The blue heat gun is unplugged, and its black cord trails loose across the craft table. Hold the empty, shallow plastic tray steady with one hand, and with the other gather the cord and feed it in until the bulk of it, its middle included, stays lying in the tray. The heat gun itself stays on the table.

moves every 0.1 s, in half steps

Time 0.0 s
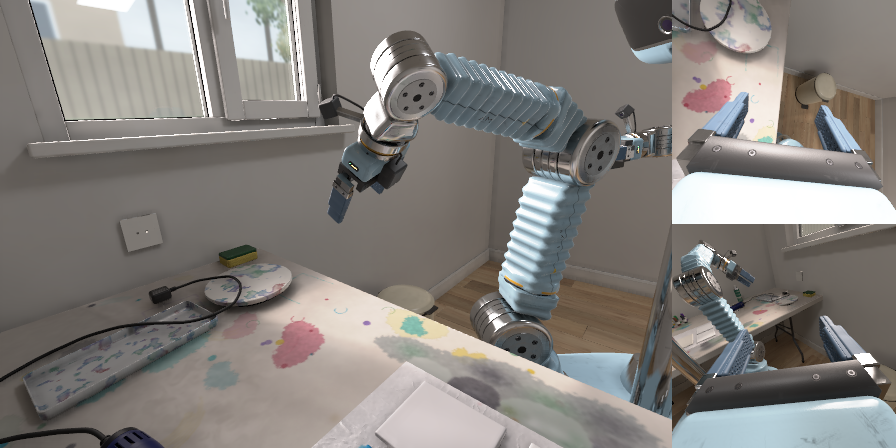C517 R648526450401507487487499599094e719522379 L510532386475573563572470563094e594515379

R499498498 L499498498
hold
L496500497498502501500
L493502495495506504500
L488506493491510509500
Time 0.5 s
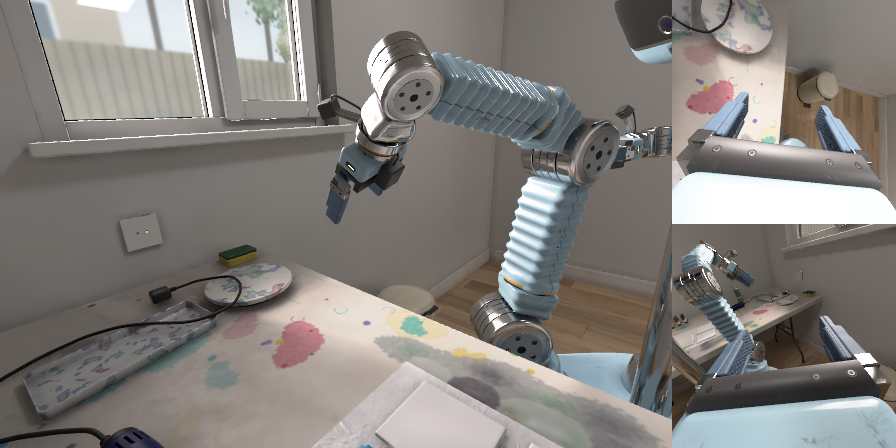C517 R647526450401507487487499599094e719522379 L510532386475574563574472562094e593515379

L481510489488512512500e487498502
L478514486483516515500e482498504
L472516483479522517500e479498501
L468520480476528520500e474498497
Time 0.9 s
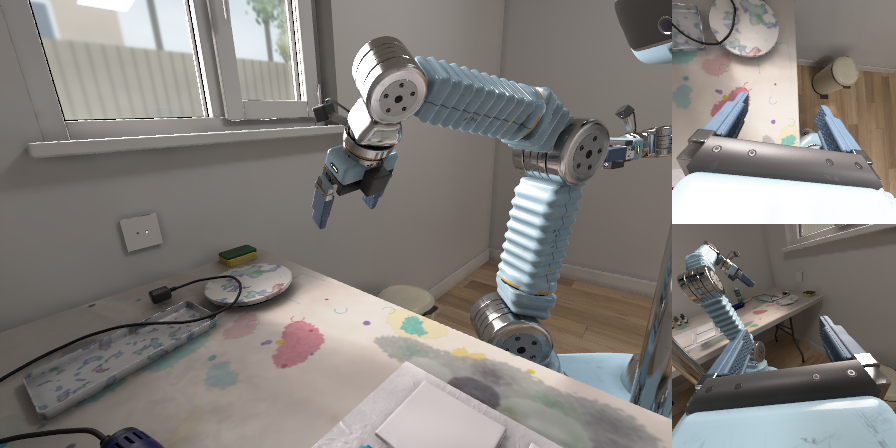C517 R648526450401507487487499599094e719522379 L505535383475578557583487554094e589514379

L465522477473532522500e472498498
L461526474469534524500e469498499
L456528472467540523500e465498501
L452528470463546524500e461498501
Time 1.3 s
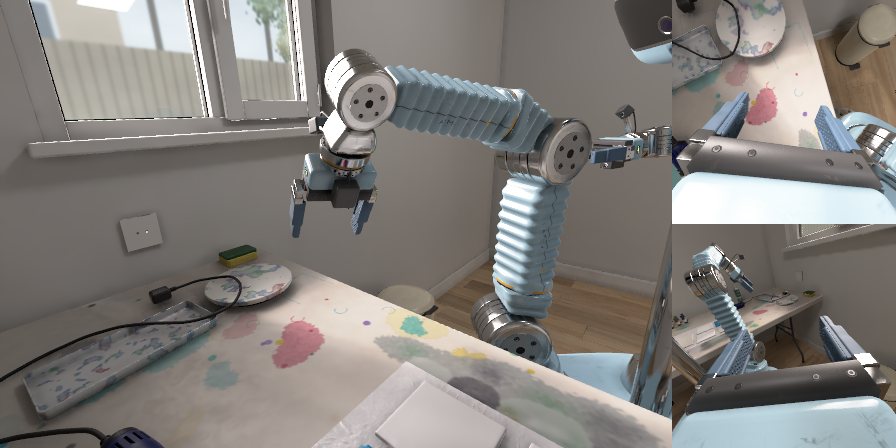C517 R647526450401507487487499599094e719522379 L497541378475585546594512531094e583514378

L450530466458552524500e458500500
L450530464458556523500e458502500
L446532462455562522500e454502502
L444530462452566521500e453504505
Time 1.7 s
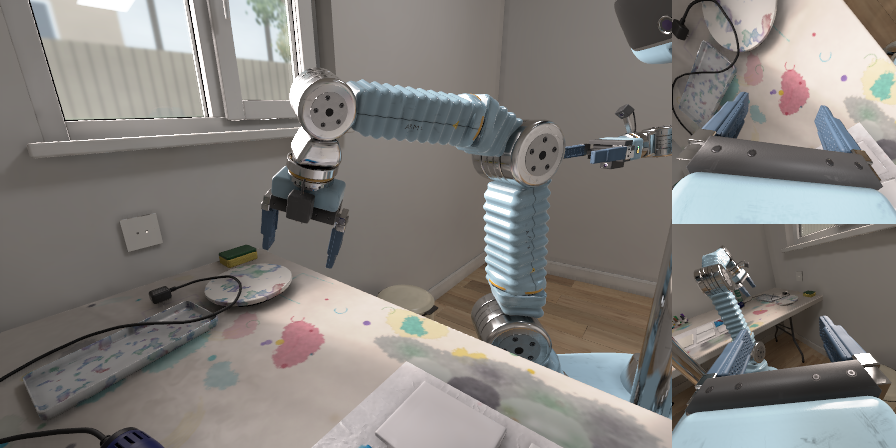C517 R647526450401507487487499599094e719522379 L484549369475593526592531477094e573514379

L442530461451572517500e452506505
L440530462449576513500e450506506
L440528462447580510500e450508506
L438526463445584506500e451510508
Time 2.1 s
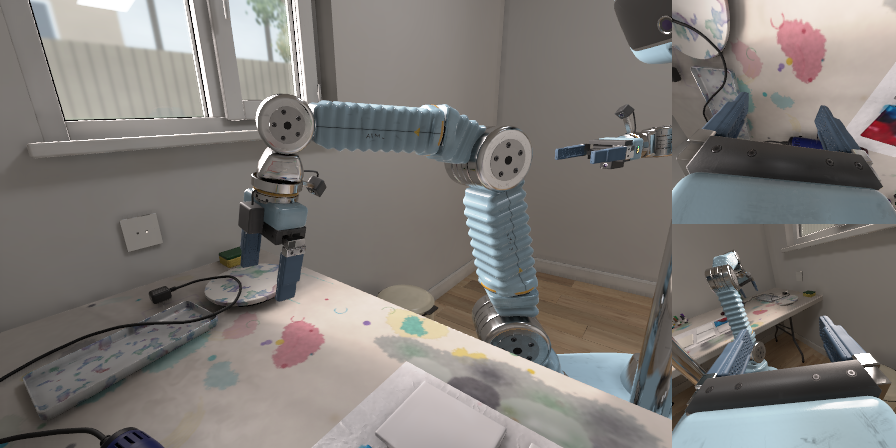C517 R647526450401507487487499599094e719522379 L472555362475597504560518422094e562516380

L439522465445584502500e452512510
L438520468445586497500
L437518470444588494500
L434516474444588489500
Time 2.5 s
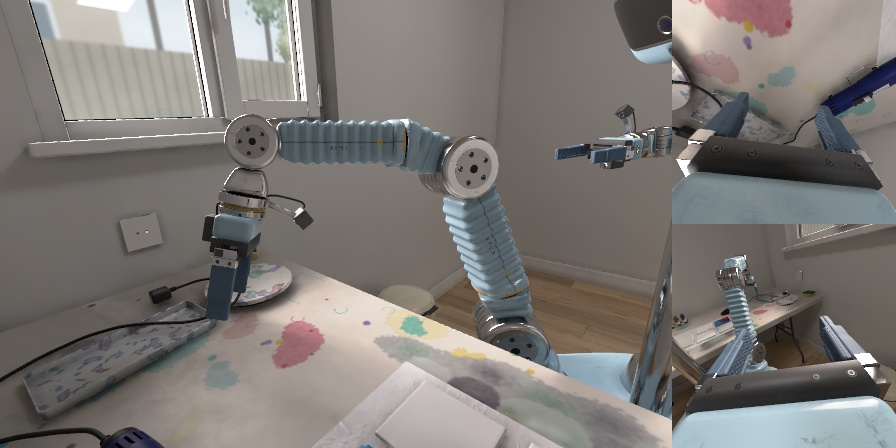C517 R647526450401507487487499599094e719522379 L458560355474595481500480402094e552519382

L436514478444586485500
L438510481445584482500
L438508486445582478500
L439506489446578475500
